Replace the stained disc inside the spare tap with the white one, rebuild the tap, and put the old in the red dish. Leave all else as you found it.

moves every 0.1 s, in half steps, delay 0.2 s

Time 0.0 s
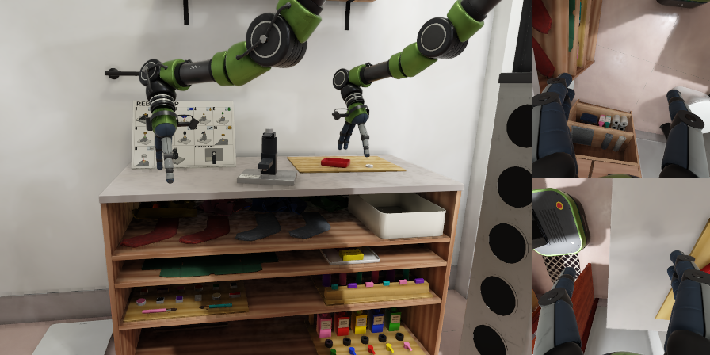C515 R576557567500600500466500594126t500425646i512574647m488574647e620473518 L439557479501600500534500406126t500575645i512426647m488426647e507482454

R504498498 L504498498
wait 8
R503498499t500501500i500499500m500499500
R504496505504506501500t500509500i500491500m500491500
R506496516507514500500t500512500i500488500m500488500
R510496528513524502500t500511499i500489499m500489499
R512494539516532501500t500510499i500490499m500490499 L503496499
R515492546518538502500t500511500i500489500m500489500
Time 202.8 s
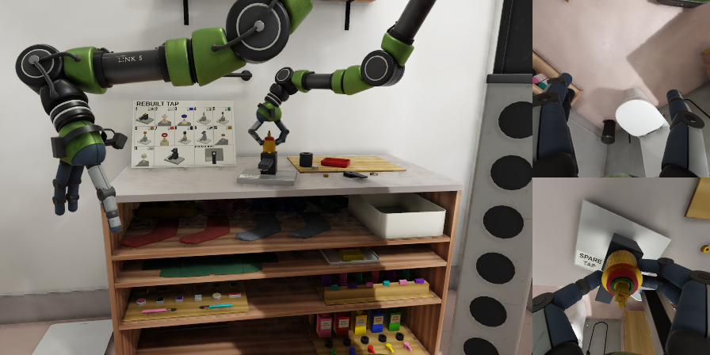C515 R503558586501600500599499513039t500471629i512527630m488528631e589494534 L428557398500600500581500442126t500575645i512426647m488426647e497482415

R501496498502536504500t500502500i500499500m500499500
R501498498502480501500t500499500i500501500m500501500
R501498498502430501500t500498500i500502500m500502500
R503498499500398500500t500497500i500503500m500504500
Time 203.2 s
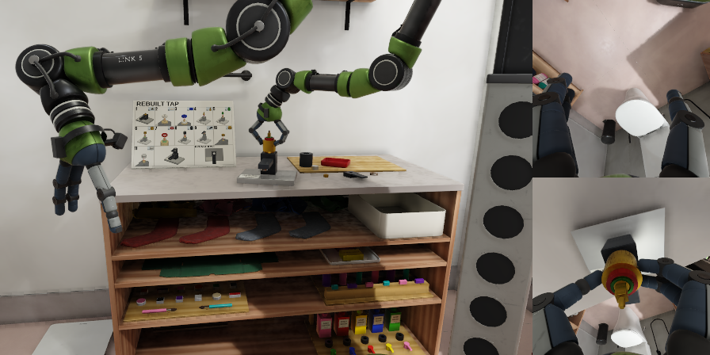C515 R504558586500600500596500472040t500470630i512528631m488528631e591495531 L428557398500600500581500442126t500575645i512426647m488426647e497482415

R502498501499382502500
R502498501499376502500
R502498501499374502500t500499500i500502500
R502498501499374502500
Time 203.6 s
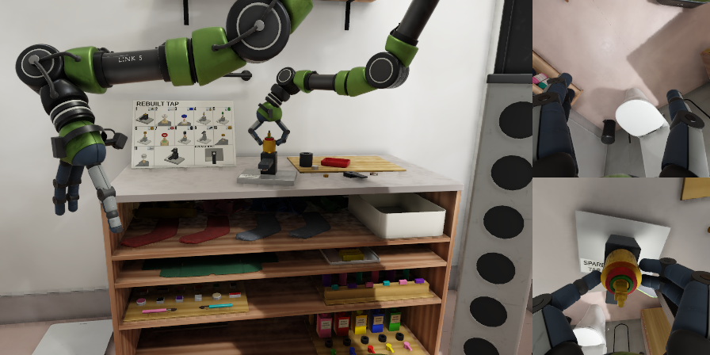C515 R504558586501600500596499527046t500468629i512530631m488532631e587492537 L428557398500600500581500442126t500575645i512426647m488426647e497482415

R502496501499374502500
R503496499499376502500t500504500i500495500m500496500
R503496499497390501500t500505500m500495500
R503496499497412501500m500495500
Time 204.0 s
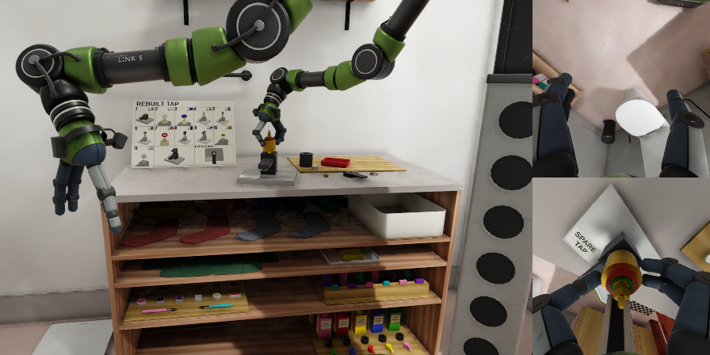C515 R504558586500600501554499584047t500467629i512532631m488532631e577484547 L428557398500600500581500442126t500575645i512426647m488426647e497482415

R503496499498466499500t500501499i500500499m500500499
R504496498500520500500t500503498i500499499m500499499
R504498498500572500500t500505497i500498498m500498498
R503498499500604500500i500498499m500497499
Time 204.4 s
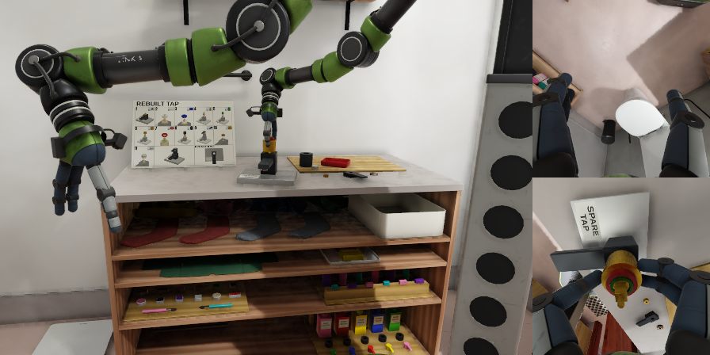C515 R503558586500600500515500599041t500470630i512528630m488529631e572479550 L427557398501600500581500442126t500575645i512426647m488426647e497482415

R503498499500620500500t500506498i500496499m500496499
R503498499499624502500t500505499
R503498499501626503500
R503498499501626503500m500496499
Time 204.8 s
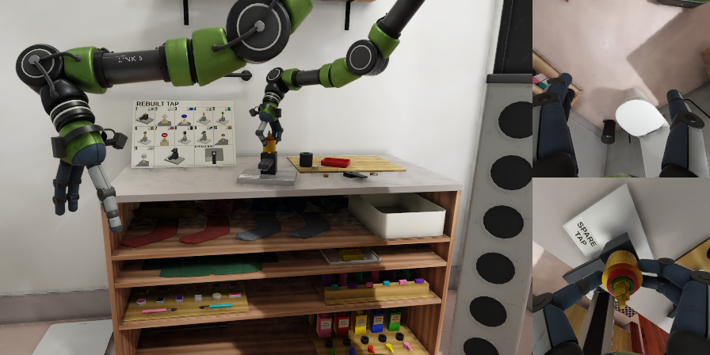C515 R503558586501600500572499569039t500471628i512527630m488528630e581488543 L428557398500600500581500442126t500575645i512426647m488426647e498482415

R503498499501628503500
R503498499501624503500
R503498499501612503500
R502498501502588501500t500504499m500497500
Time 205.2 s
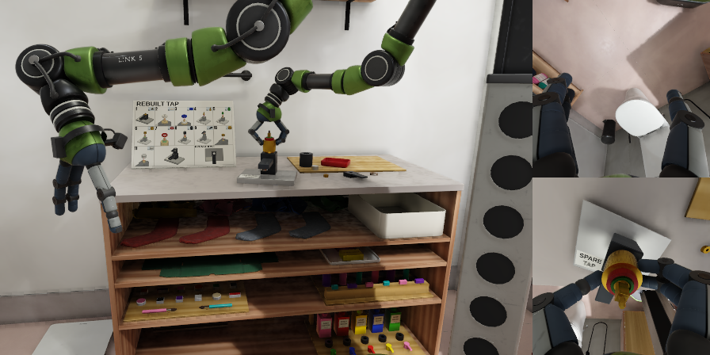C515 R504558586501600500599499513039t500471629i512527630m488528630e589494534 L428557398500600500581500442126t500575645i512426647m488426647e497482415

R500498500502536501500t500501500i500499500m500499500
R501498498502480501500t500499500i500501500m500501500
R501498498502430501500t500498500i500502500m500502500
R503498499502398501500t500497500i500503499m500504500
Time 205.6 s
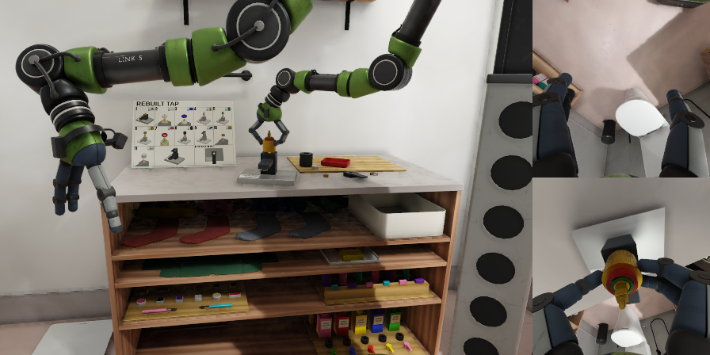C515 R504558586500600499596500472040t500471629i512528630m488528631e591495531 L428557398500600500581500442126t500575645i512426647m488426647e497482415

R502498501499382502500i500503500
R502498501499376502500
R502498501499374502500t500499501i500502501
R502498501499374502500m500501501
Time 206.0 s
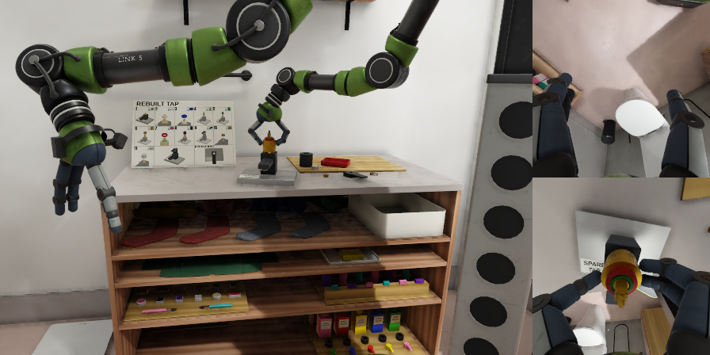C515 R504558586501600500594499535046t500468629i512531630m488532630e587492538 L428557398500600500581500442126t500575645i512426647m488426647e497482415

R502496501499374502500
R503496499499376502500t500504500i500496500m500496500
R503496499497390501500i500495500m500495500
R504496498497412501500i500495500
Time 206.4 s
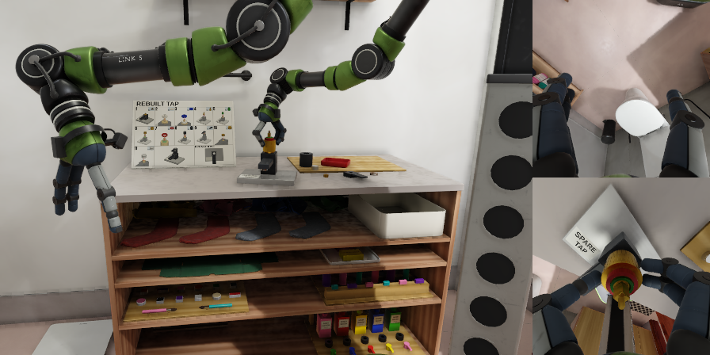C515 R504558586500600501554499584048t500467630i512532631m488533631e577484547 L428557398500600500581500442126t500575645i512426647m488426647e497482415

R503496499498466499500t500502499i500500499m500499499
R503496499500520500500t500504498i500499499m500499499
R503498499500572500500t500506497i500498498m500497498
R503498499500604500500i500497499
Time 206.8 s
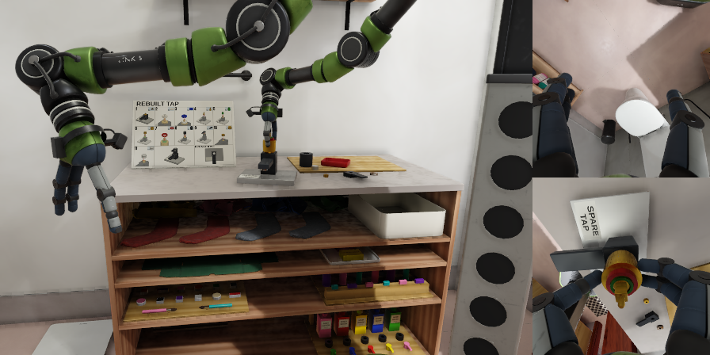C515 R503558586500600500515500599041t500470630i512528630m488529631e572479550 L427557398501600500581500442126t500575645i512426647m488426647e497482415

R503498499500620500500t500506498i500496499m500495499
R503498499499624502500
R503498499501626503500
R503498499501626503500
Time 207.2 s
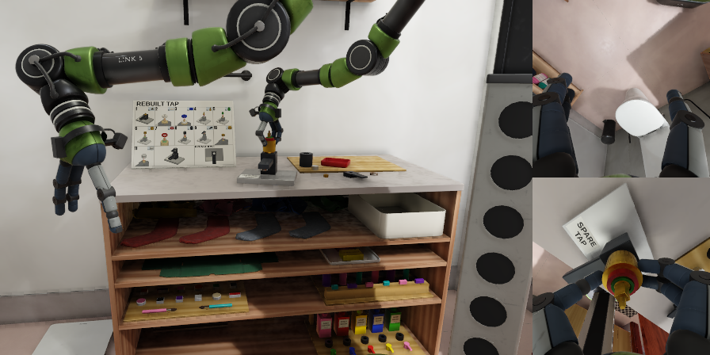C515 R503558586501600500566499575039t500472629i512528630m488528630e581488543 L428557398500600500581500442126t500575645i512426647m488426647e497482415

R503498499501626503500
R503498499501624503500
R503498499501610503500
R502498501502592501500t500504499i500497500m500497499
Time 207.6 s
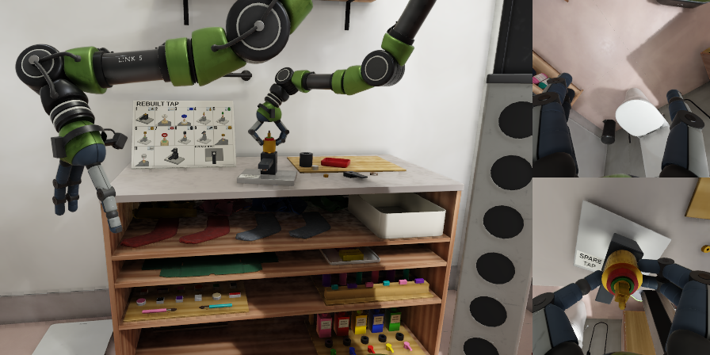C515 R503558586501600500599499513039t500472629i512527630m488528630e589494534 L428557398500600500581500442126t500575645i512426647m488426647e497482415

R502496501502558501500t500501500i500499500m500499500
R503498499502526501500t500499500i500501500m500501500
R503498499t500498500i500502500m500502500
Rt500497500i500503500m500503500
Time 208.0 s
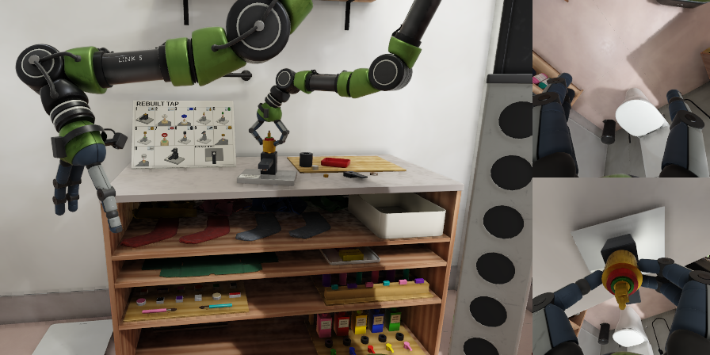C515 R503558586500600499593500464040t500471629i512528630m488528631e591496531 L428557398500600500581500442126t500575645i512426647m488426647e497482415

Ri500503500m500503500
Rt500498500
hold
Rt500499501i500501501
R503498499500478500500
R503500499500438500500
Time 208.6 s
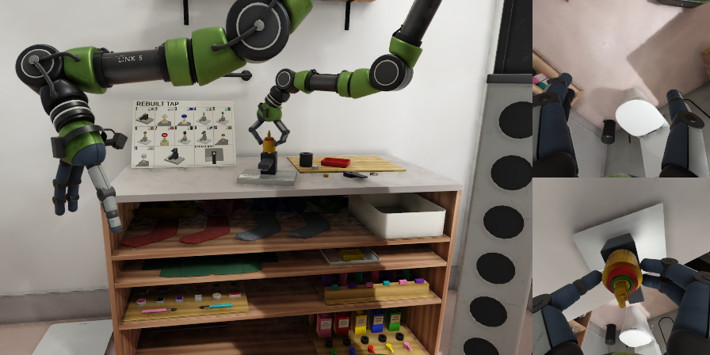C515 R503558586500600500593500464047t500467629i512531630m488532631e591496530 L428557398500600500581500442126t500575645i512426647m488426647e497482415

R502498501500402500500
R500498500500380500500
R499496502501372503500
R500498500499368502500
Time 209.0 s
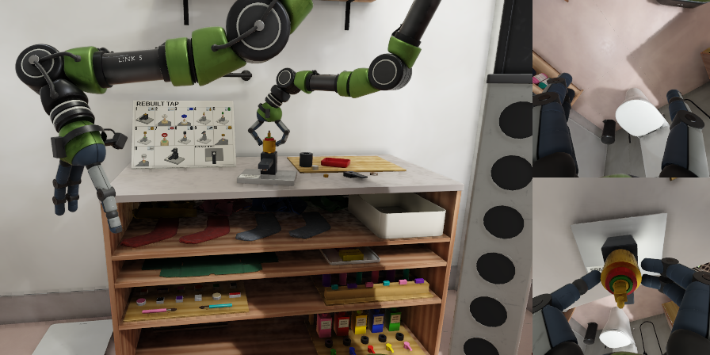C515 R504558586501600500600499499048t500467630i512532631m488532631e589494534 L428557398500600500581500442126t500575645i512426647m488426647e497482415

R502496501498368503500
R501496498499368502500
R503496499499370502500t500505499i500495499m500495500
R503496499497370501500
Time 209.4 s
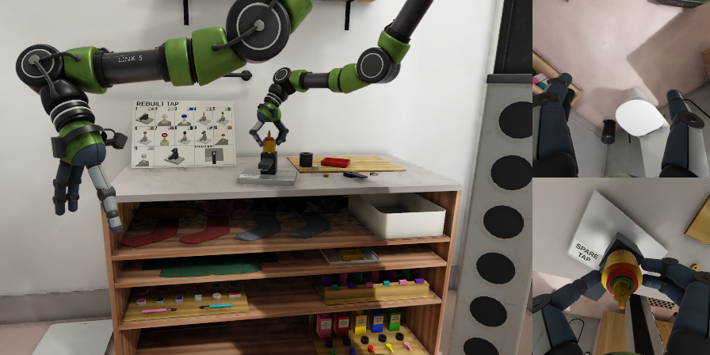C515 R503558586501600501573499568048t500467630i512532631m488532631e581487544 L428557398500600500581500442126t500575645i512426647m488426647e497482415

R503496499497406501500
R501496498497470501500i500500499m500500499
R503498499500538500500t500504498i500499499m500498499
R503498499500586500500t500506497i500497499m500496498
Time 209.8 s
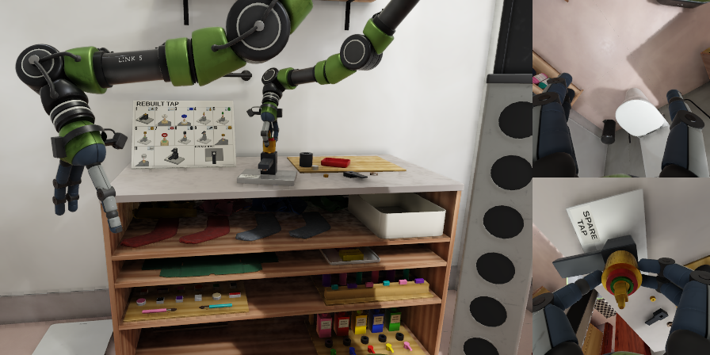C515 R503558586500600500517500599041t500470630i512528630m488529631e571479550 L427557398501600500581500442126t500575645i512426647m488426647e497482415

R503498499500612500500
R503498499499622502500t500506498i500496499m500495498
R503498499499626502500m500495499
R503496499499626502500
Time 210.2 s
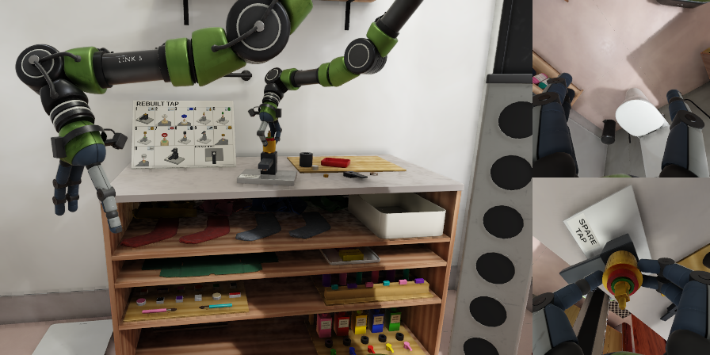C515 R503558586501600500559499581039t500472629i512528630m488529630e580487544 L428557398500600500581500442126t500575645i512426647m488426647e498482415

R503496499501626503500
R503498499502626501500
R503498499502618501500
R501498498501604503500
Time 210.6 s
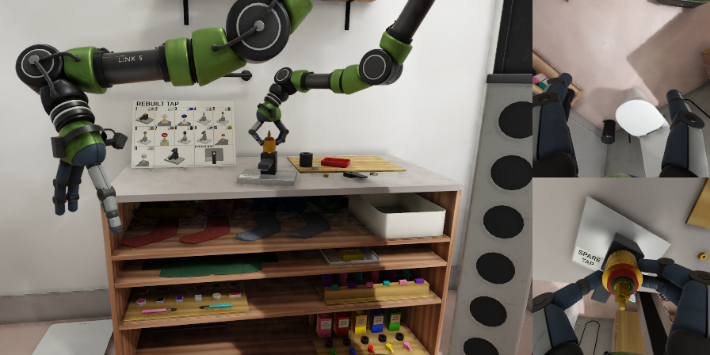C515 R503558586501600500598499522039t500472629i512527630m488528630e588493535 L427557398501600500581500442126t500575645i512426647m488426647e497482415

R501496498502562504500t500503499i500498499m500498499
R501496498503506502500t500500499i500499500m500500501
R501498498502452501500t500498500i500502500m500501500
R501498498500412500500t500497500i500503500m500503500
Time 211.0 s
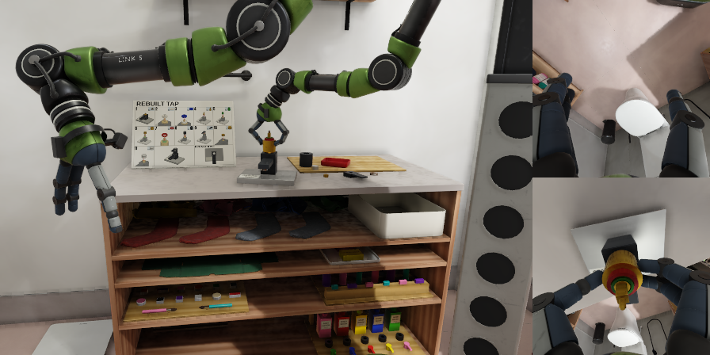C515 R503558586500600499595500470039t500471629i512528630m488528630e591495531 L428557398500600500581500442126t500575645i512426647m488426647e497482415

R501498498500388500500i500503500m500504500
R502498501500378500500t500498500m500503500
R502498501499374502500t500498501
R502498501499374502500i500501501
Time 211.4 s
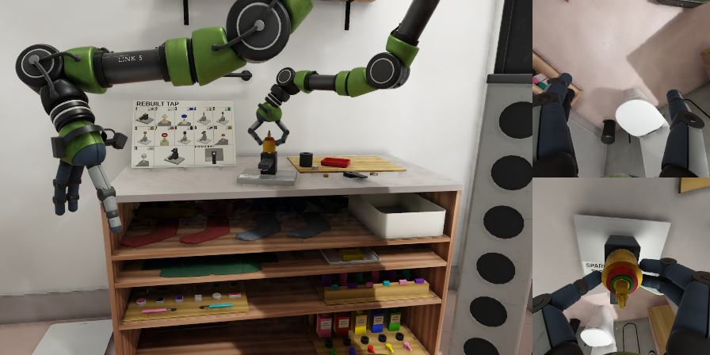C515 R503558586501600500598499518045t500468629i512531630m488531631e587493536 L428557398500600500581500442126t500575645i512426647m488426647e497482415

R503498499499374502500i500501501
R503498499499374502500i500501501
R503496499497382501500t500505500i500495500m500495500
R503496499497398501500
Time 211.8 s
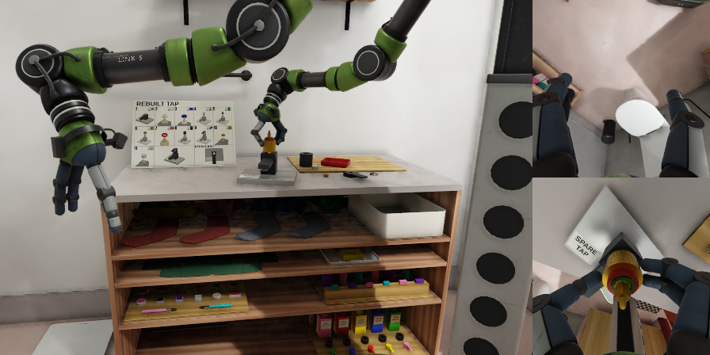C515 R503558586501600501561499579048t500467630i512532631m488532631e578485545 L428557398500600500581500442126t500575645i512426647m488426647e497482415

Rt500505500m500495500
R503496499500494500500t500502499i500499499m500499499
R503498499500548500500t500504498i500498499m500498499
R503498499500590500500t500506497i500497498m500496498
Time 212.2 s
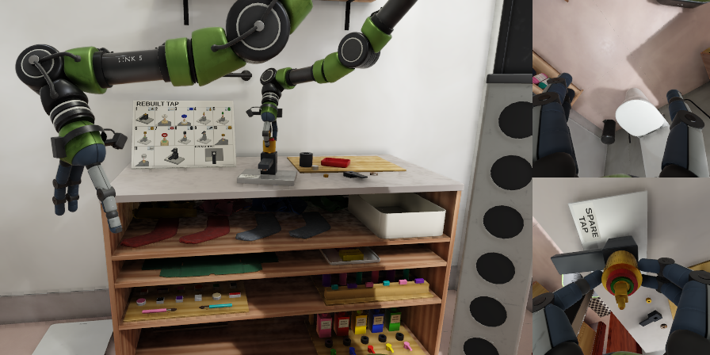C515 R503558586500600500514500599041t500470630i512528631m488529631e571478550 L427557398501600500581500442126t500575645i512426647m488426647e497482415

R503498499500612500500i500497499
R503498499499622502500t500506498i500496499m500495499
R503496499499626502500
R503496499501626503500
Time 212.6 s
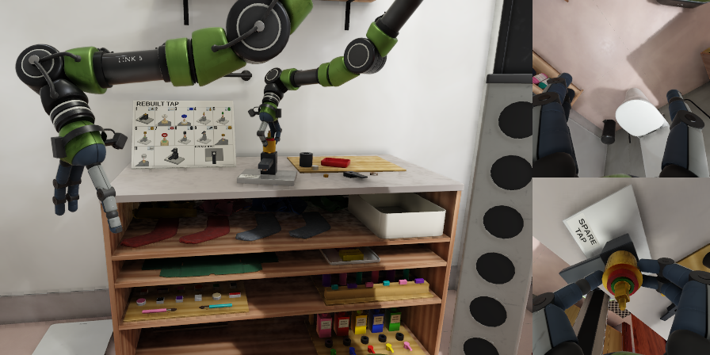C515 R503558586501600500559499581039t500472629i512528630m488529630e580487544 L428557398500600500581500442126t500575645i512426647m488426647e498482415

R503496499501626503500
R503498499501626503500
R503498499501618503500
R501498498502604501500
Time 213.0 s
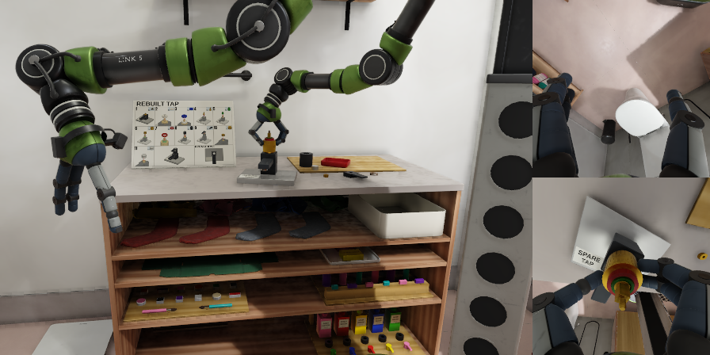C515 R503558586501600499599499513039t500472629i512527630m488528631e588493535 L428557398500600500581500442126t500575645i512426647m488426647e497482415

R501496498503562502500t500503499i500498499m500498499
R501496498503506502500t500501500i500500501m500500501
R501498498502452501500t500498500i500501500m500502500
R501498498500412500500t500497500i500503500m500503500
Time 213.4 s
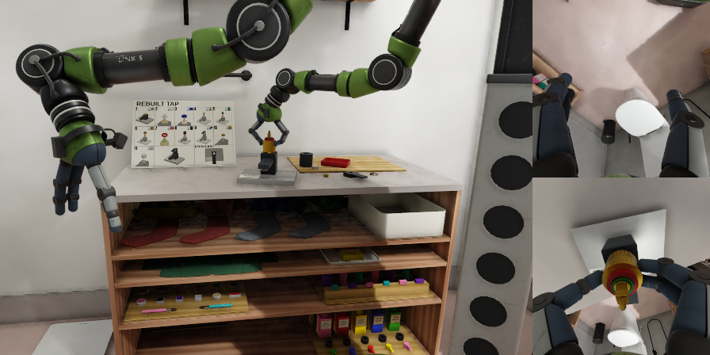C515 R503558586500600499595500470039t500471629i512528630m488528631e591495531 L428557398500600500581500442126t500575645i512426647m488426647e497482415

R501500498500388500500t500496500i500503499m500504500
R502498501499378502500i500503500
R502498501499374502500
R502496501499374502500
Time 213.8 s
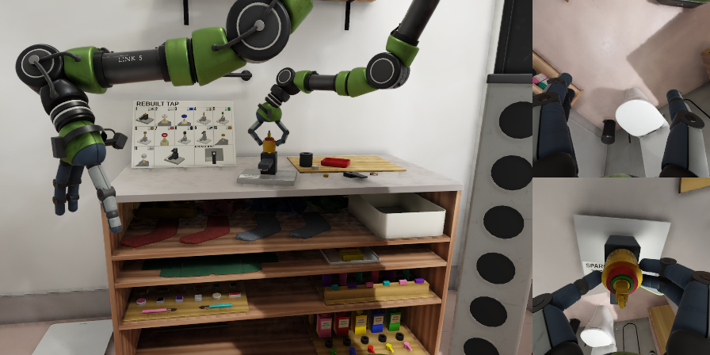C515 R503558586501600500598499518046t500468629i512531630m488532631e587493536 L428557398500600500581500442126t500575645i512426647m488426647e497482415

R503496499499374502500
R503496499499374502500
R503496499499382502500t500505500i500495500m500495500
R503496499497396501500
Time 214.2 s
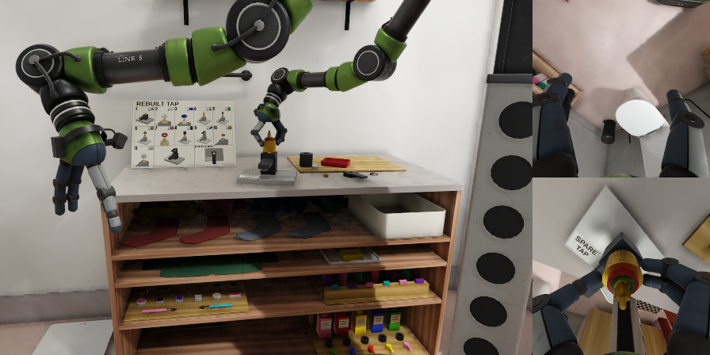C515 R503558586500600501562499579048t500467629i512532631m488533631e578485545 L428557398500600500581500442126t500575645i512426647m488426647e497482415

R503498499498438499500i500495500
R503498499498494499500t500501499i500500499m500499499
R503498499500550500500t500503499i500499499m500498499
R503498499500590500500t500505498i500497499m500496498
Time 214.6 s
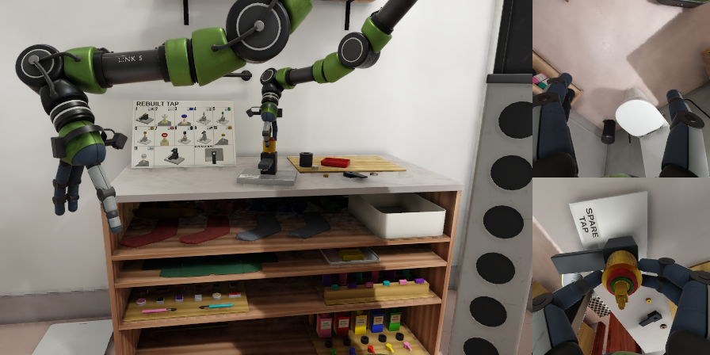C515 R503558586500600500514500599041t500470630i512528631m488529631e571478551 L427557398501600500581500442126t500575645i512426647m488426647e497482415

R503498499500612500500t500506498
R503498499499622502500t500506498i500496499m500495499
R503498499501624503500i500496499
R503498499501626503500
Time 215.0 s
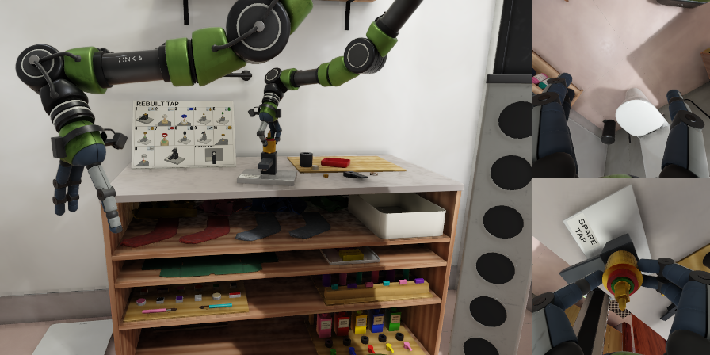C515 R503558586501600500559499581039t500472629i512527630m488529630e580487544 L428557398500600500581500442126t500575645i512426647m488426647e498482415

R503498499501626503500
R503498499501626503500
R503498499502618501500
R501498498502604501500
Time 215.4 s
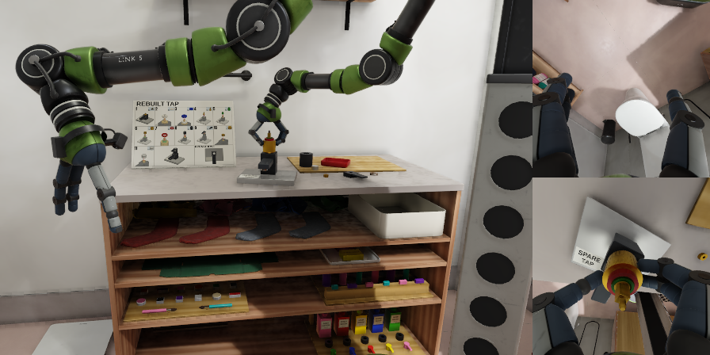C515 R503558586501600500598499522039t500472629i512527630m488528631e588493535 L428557398500600500581500442126t500575645i512426647m488426647e497482415

R501498498502574501500t500503499i500498499m500498499
Rt500500499i500499500m500500501
Rt500498500i500501500m500502500
Rt500497500i500503500m500503500
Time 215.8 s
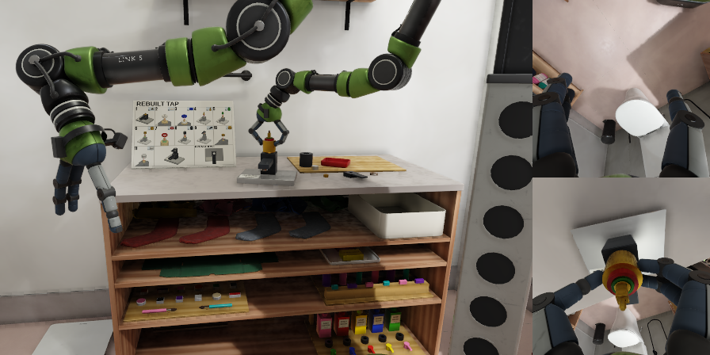C515 R503558586500600499594500465040t500471629i512528630m488529631e591495531 L428557398500600500581500442126t500575645i512426647m488426647e497482415

Rt500497501i500504500m500504500
Rm500502500
hold
Rt500499500
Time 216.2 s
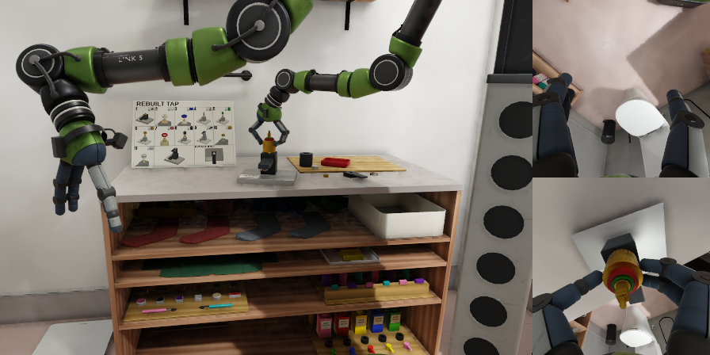C515 R503558586500600500593500464046t500468629i512531631m488532631e591495531 L428557398500600500581500442126t500575645i512426647m488426647e497482415

R504498501502496501500t500499500
R504498501500474500500i500500501
R503498499500448500500
R503500499500418500500
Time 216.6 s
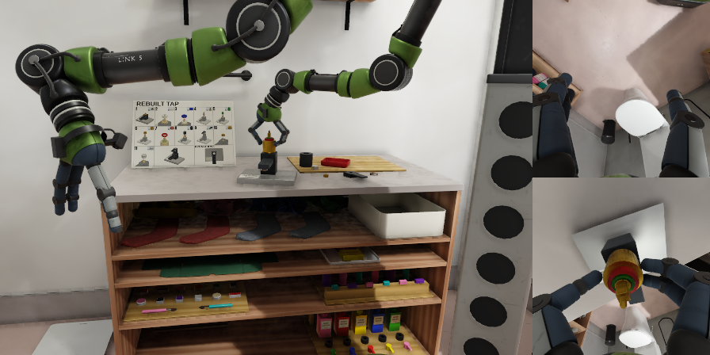C515 R503558586500600500595500467048t500467630i512532631m488532631e591496531 L428557398500600500581500442126t500575645i512426647m488426647e497482415

R503500499499396502500
R502498501499384502500
R501496503499378502500
R502496501499376502500
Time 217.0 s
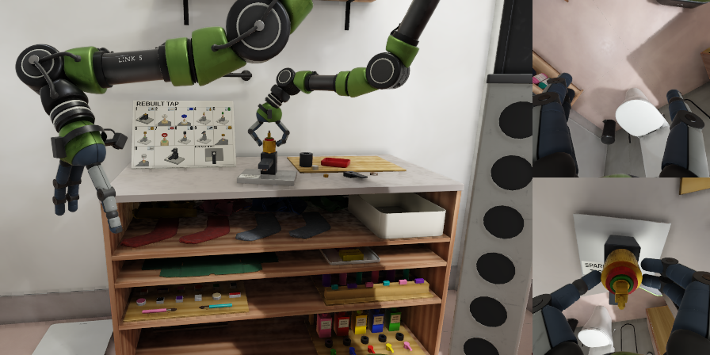C515 R504558586501600500598499520048t500467630i512532631m488532631e588493536 L428557398500600500581500442126t500575645i512426647m488426647e497482415

R502498501499374502500
R503498499499374502500
R503496499499378502500t500504499i500496499m500496499
R503496499497392501500m500495499
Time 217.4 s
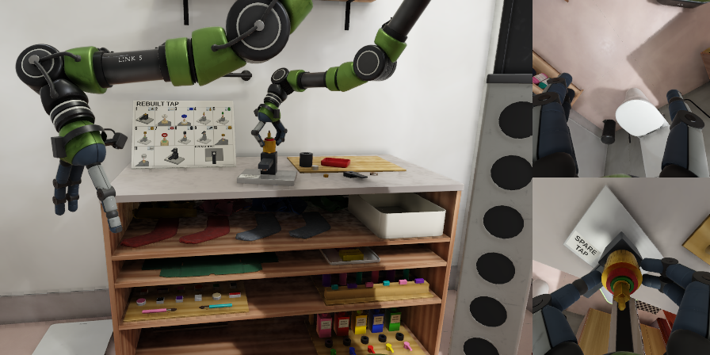C515 R503558586500600501561499579048t500467630i512532631m488532631e579486545 L428557398500600500581500442126t500575645i512426647m488426647e497482415

R503496499497414501500t500505500
R504496498498466499500t500501500i500499500m500500499
R504498498500522500500t500503499i500498499m500499499
R503498499500572500500t500505498i500497499m500497499
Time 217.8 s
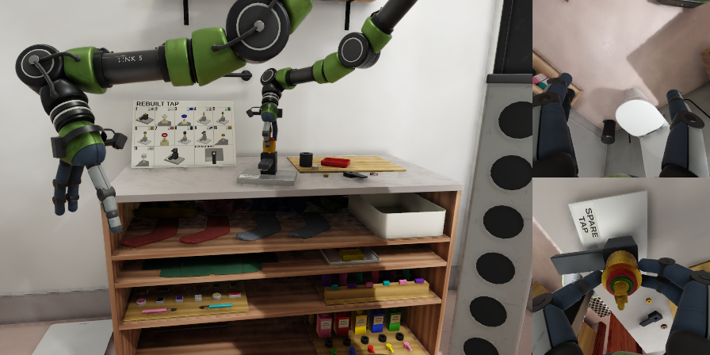C515 R503558586500600500514500599041t500470630i512529631m488529630e571478551 L427557398501600500581500442126t500575645i512426647m488426647e497482415

R504498501500602500500t500505498m500496499
R503498499500618500500t500506498i500496499m500495499
R503498499499624502500i500496499
R503498499501626503500
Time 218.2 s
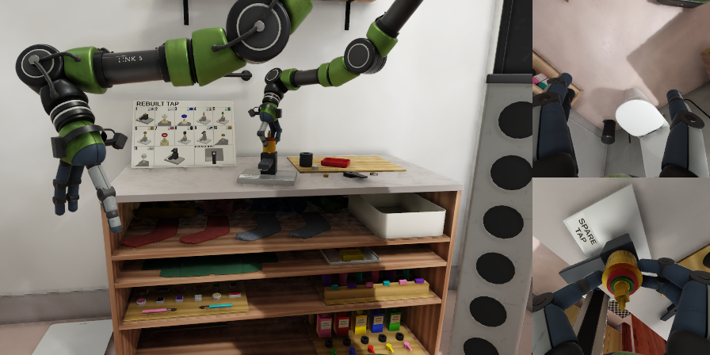C515 R503558586501600500558499581039t500471629i512528630m488528630e579486545 L428557398500600500581500442126t500575645i512426647m488426647e498482415

R503498499501628503500i500496499
R503498499502628501500
R503498499501624503500
R503498499501610503500
